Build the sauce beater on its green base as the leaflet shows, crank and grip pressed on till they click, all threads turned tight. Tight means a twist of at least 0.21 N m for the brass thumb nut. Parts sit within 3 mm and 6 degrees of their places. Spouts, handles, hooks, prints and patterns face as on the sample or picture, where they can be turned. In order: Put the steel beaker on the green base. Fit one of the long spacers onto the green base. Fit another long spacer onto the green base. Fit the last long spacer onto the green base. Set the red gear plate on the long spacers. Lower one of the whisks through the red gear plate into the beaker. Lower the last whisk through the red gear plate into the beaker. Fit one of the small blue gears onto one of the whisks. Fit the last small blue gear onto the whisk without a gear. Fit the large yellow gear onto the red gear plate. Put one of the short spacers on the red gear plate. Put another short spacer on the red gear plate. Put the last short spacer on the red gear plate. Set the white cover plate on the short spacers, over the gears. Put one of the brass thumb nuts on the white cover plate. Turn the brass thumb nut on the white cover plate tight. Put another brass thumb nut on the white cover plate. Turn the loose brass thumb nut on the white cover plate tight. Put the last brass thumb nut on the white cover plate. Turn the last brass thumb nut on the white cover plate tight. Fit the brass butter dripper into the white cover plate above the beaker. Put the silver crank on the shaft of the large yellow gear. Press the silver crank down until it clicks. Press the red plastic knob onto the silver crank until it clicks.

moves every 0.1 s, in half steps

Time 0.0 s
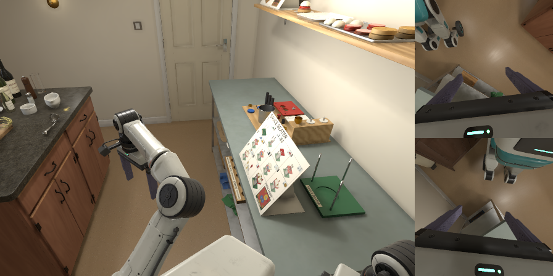C535 R566652293500600500423500564128e589600223 L438653398500600500423500564128e482598338

hold
R500496500 L500496500
R500486500e500486500 L500486500e500486500
R500474500e500472500 L500474500e500472500
R500464500e500462500 L500464500e500462500
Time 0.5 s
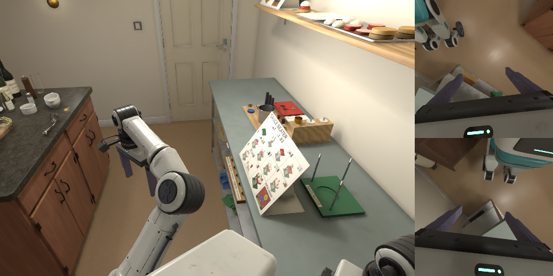C535 R566648293500600500423500564128e589597223 L438649398500600500423500564128e482595338

R500454500e500458500 L500454500e500458500
R500448500e498456501 L500446500e497456500
R500454500e498458501 L500454500e497458500
R500460500e500460500 L500460500e500460500
R500462500e500460500 L500462500e500460500
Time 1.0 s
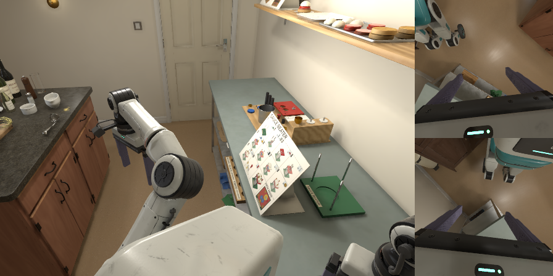C535 R566635293500600500423500564128e589585223 L438636398500600500423500564128e481583338

R500460500e500460500 L500460500e500460500
R500460500e500460500 L500460500e500460500
R500460500e500460500 L500462500e500460500
R500462500e500462500 L500464500e501462502
R500462500e500462500 L500462500e500462500
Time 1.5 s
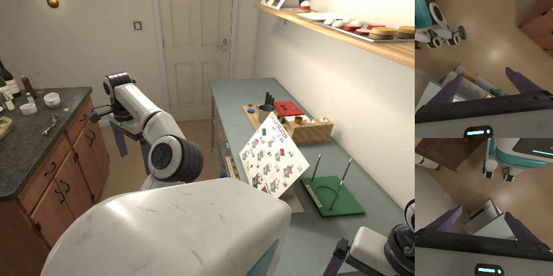C535 R566624293500600500423500564128e589574223 L438625398500600500423500564128e481572338

R500462500e500462500 L500460500e500462500
R500462500e500462500 L500462500e500462500
R500464500e500462500 L500464500e500462500
R500470500e502464499 L500470500e503462500
R500480500e504470499 L500480500e503468500
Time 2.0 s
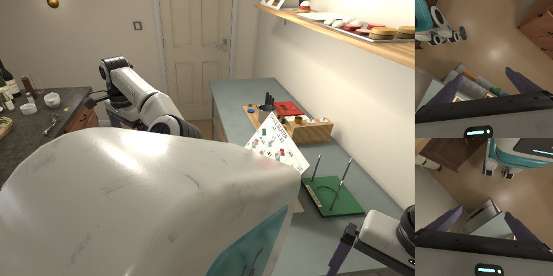C535 R566614293500600500423500564128e589563223 L438615398500600500423500564128e481562338

Re502486499 L500492500e503486500
hold
hold
hold
hold
B500500501
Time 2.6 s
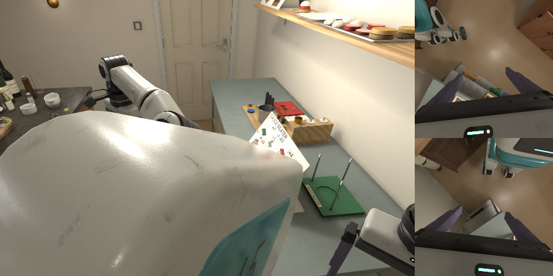C535 R566614293500600500423500564128e589562223 L438615398500600500423500564128e482560338

B500500507
B500500517
B500500529
L497500500 B500500540
R498500501 B500500549
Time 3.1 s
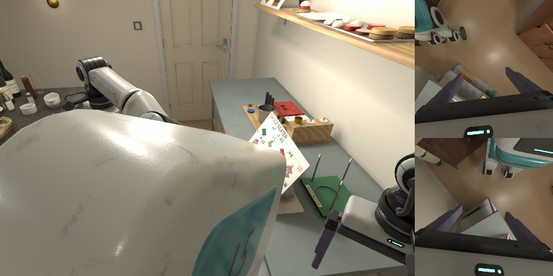C535 R562614302500600500417500556128e592562232 L424615393500600500417500556128e475560338

L497500499 B500500557
B500500564
R498498501 B500500570
B500500574
L497500499 B500500576
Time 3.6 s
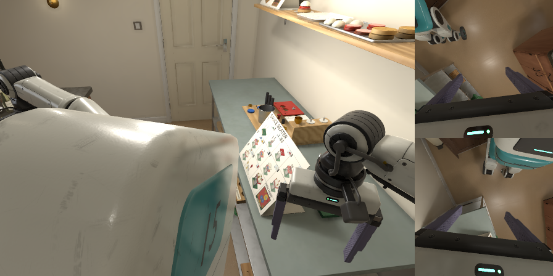C535 R546614321500600500405500532128e593561261 L389615373500600500405500532128e454560334

R500500500 B500500575
B500500574
B500500571
B500500566
B500500559
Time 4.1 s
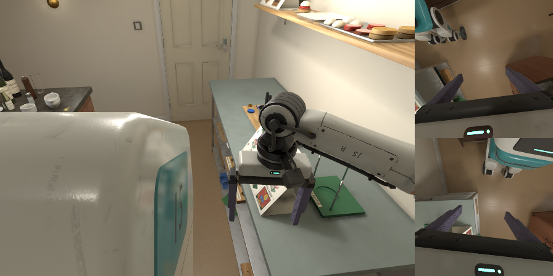C535 R527614335500600500400500508128e587561292 L362615346500600500400500508128e433560323

L502498502 B500500551
B500500541
R502500500 B500500531
L502500500 B500500520
B500500509
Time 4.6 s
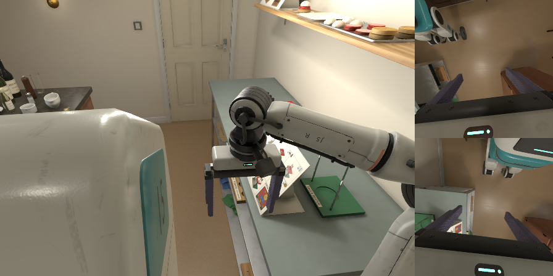C535 R515614341500600500400500493128e581561307 L350615327500600500400500493128e423560315

R502500500 L502500502
hold
hold
L500500500
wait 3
B503500500
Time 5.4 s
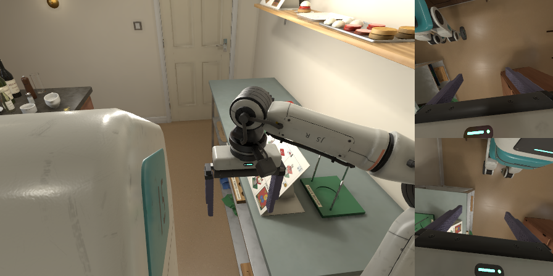C535 R515614341500600500400500493128e581562307 L351615328500600500400500493128e423560315

B508500500
B513500500
B518500500
B522500500
B526500500
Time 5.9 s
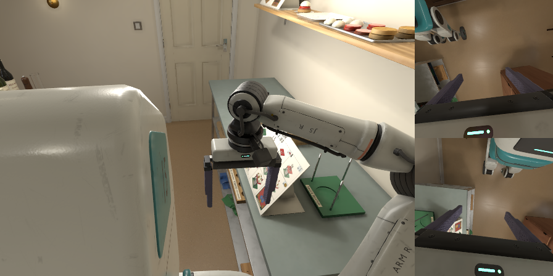C535 R515614349500600500400500493128e580562315 L350614335500600500400500493128e423560323

B530500500
B534500500
B539500501
B543500501
B546500500
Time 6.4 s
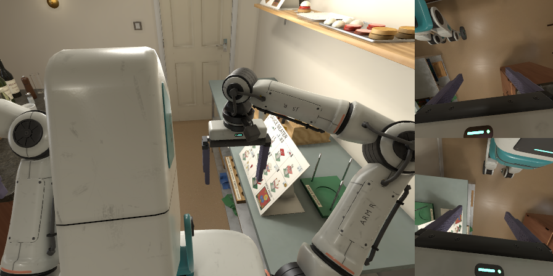C535 R513614369500600500400500493128e579562335 L348614355500600500400500493128e421560343

B549500500
B552500500
B556500500
B559500500
B561500501
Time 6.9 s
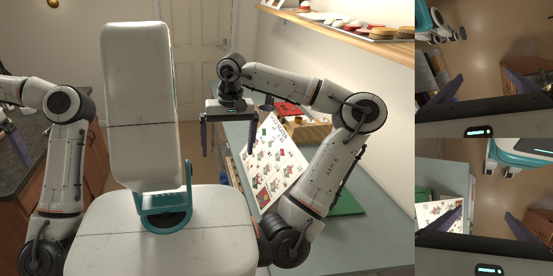C535 R511614399500600500400500493128e576562365 L346614385500600500400500493128e419560373

B564500501
B566500500
B568500500
B569500501
B571500501
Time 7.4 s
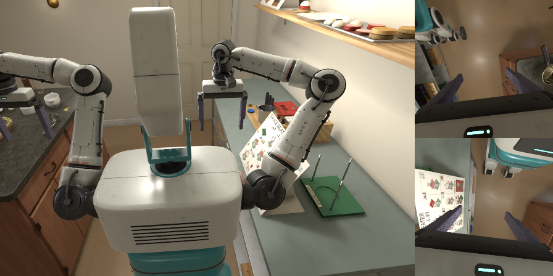C535 R508614436500600500400500492128e574562403 L343614422500600500400500493128e416560410

B572500500
B573500500
B573500500
B573500501
B573500501
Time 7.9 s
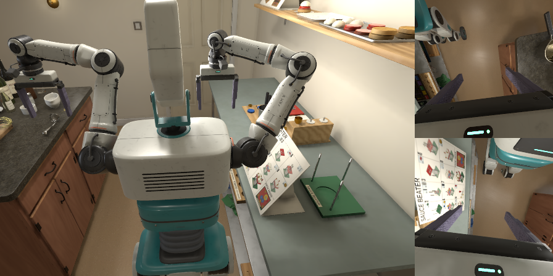C535 R505614477500600500400500492128e570562443 L340614463500600500400500492128e413560450

B573500500
B572500500
B571500501
B570500501
B569500500
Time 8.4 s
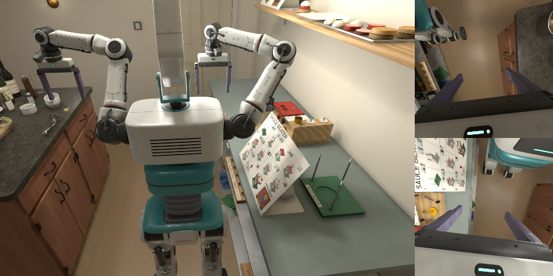C535 R502614517500600500400500492128e567562484 L337614502500600500400500492128e410560490

B567500500
B565500500
B562500501
B560500501
B557500500
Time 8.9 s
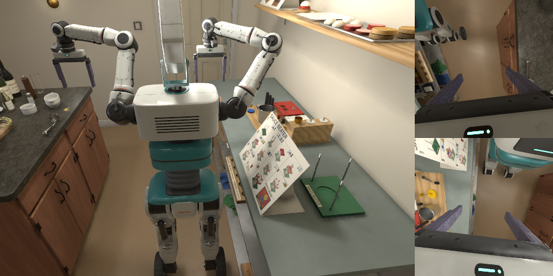C535 R499614553500600500400500492128e564562520 L334615538500600500400500492128e407560526

B554500500
B551500500
B547500500
B544500500
B540500501
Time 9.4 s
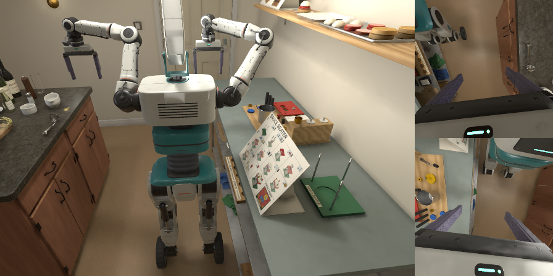C535 R496614581500600500400500492128e562562547 L332615566500600500400500492128e405560554

B536500501
B532500500
B528500500
B523500500
B519500500
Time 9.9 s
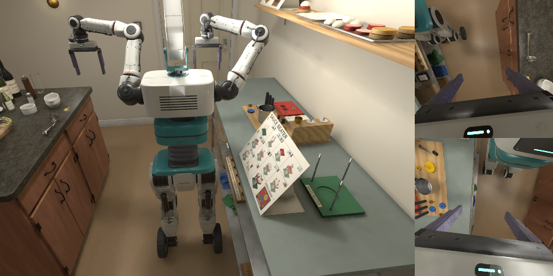C535 R495614598500600500400500492128e561562565 L330615583500600500400500492128e403560571

B514500500
B510500500
B505500500
B502500497
B500500485
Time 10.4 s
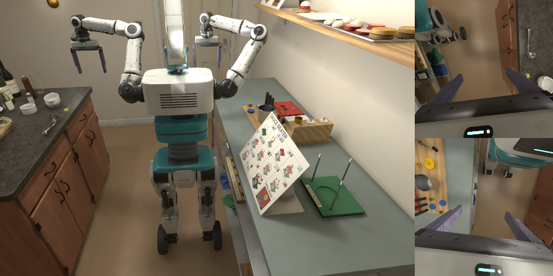C535 R495614603500600500400500492128e560562569 L330615587500600500400500492128e403560575

B500500469
L504500502 B500500453
R504500500 B500500442
L502500502 B500500436
B500500436
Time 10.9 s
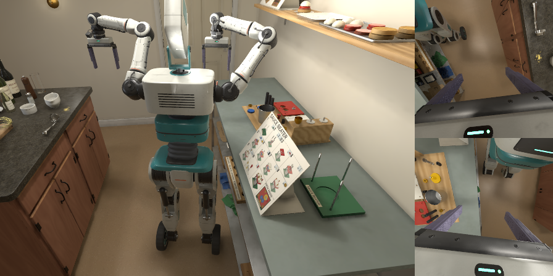C535 R510614595500600500401500510128e569562550 L346615611500600500401500511128e415560585

B500500441
B500500451
B500500464
R498500500 L498500498 B500500480
hold
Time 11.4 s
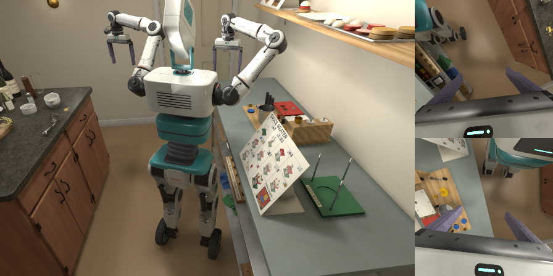C535 R523614585500600500404500527128e573562531 L364615628500600500404500527128e428560592

L496500499
R498500500
hold
hold
E498500
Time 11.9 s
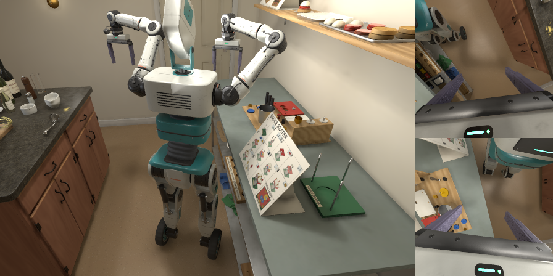C535 R523614586500600500404500527128e573562532 L363614628500600500404500527128e427560592

E484500
E457501
E424501
E393502
E370502
